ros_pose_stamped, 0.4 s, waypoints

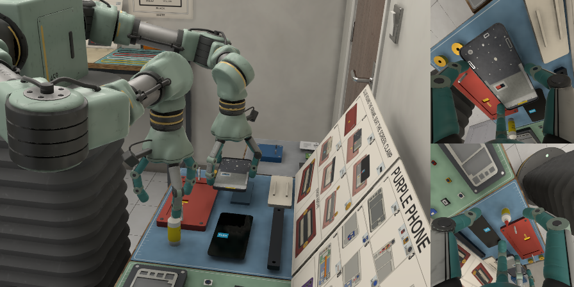R 395 -189 122, 0 1 -100, -50 87 0, 82, tips 0 -50 147, 42 24 147, -42 24 147. L 479 60 68, 0 0 -100, 100 1 0, 111, tips 0 52 149, 58 -38 146, -58 -38 146. Base. Camera 610 -965 583, -15 91 -40, 99 17 2
right_pose: {position: {x: 0.3946, y: -0.1893, z: 0.1222}, orientation: {x: -0.257, y: 0.966, z: 0.003, w: 0.001}}
right_gripper: {position: 0.0820}
right_thumb: {thumb_x: 0.0000, thumb_y: -0.0495, thumb_z: 0.1468}
right_index: {index_x: 0.0422, index_y: 0.0243, index_z: 0.1468}
right_middle: {middle_x: -0.0422, middle_y: 0.0243, middle_z: 0.1468}
left_pose: {position: {x: 0.4795, y: 0.0596, z: 0.0681}, orientation: {x: 0.702, y: 0.712, z: 0.001, w: 0.001}}
left_gripper: {position: 0.1112}
left_thumb: {thumb_x: 0.0000, thumb_y: 0.0519, thumb_z: 0.1486}
left_index: {index_x: 0.0582, index_y: -0.0381, index_z: 0.1461}
left_middle: {middle_x: -0.0583, middle_y: -0.0375, middle_z: 0.1458}
base: {forward: 0.0000, left: 0.0000, turn_left: 0.000}

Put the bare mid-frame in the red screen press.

right_pose: {position: {x: 0.3946, y: -0.1896, z: 0.1221}, orientation: {x: -0.257, y: 0.966, z: -0.001, w: 0.000}}
right_gripper: {position: 0.0825}
right_thumb: {thumb_x: 0.0000, thumb_y: -0.0498, thumb_z: 0.1467}
right_index: {index_x: 0.0426, index_y: 0.0244, index_z: 0.1468}
right_middle: {middle_x: -0.0426, middle_y: 0.0244, middle_z: 0.1468}
left_pose: {position: {x: 0.3954, y: 0.0021, z: 0.0654}, orientation: {x: 0.703, y: 0.711, z: 0.001, w: 0.000}}
left_gripper: {position: 0.0967}
left_thumb: {thumb_x: 0.0000, thumb_y: 0.0424, thumb_z: 0.1481}
left_index: {index_x: 0.0587, index_y: -0.0336, index_z: 0.1461}
left_middle: {middle_x: -0.0577, middle_y: -0.0334, middle_z: 0.1461}
base: {forward: 0.0000, left: -0.0001, turn_left: -0.001}
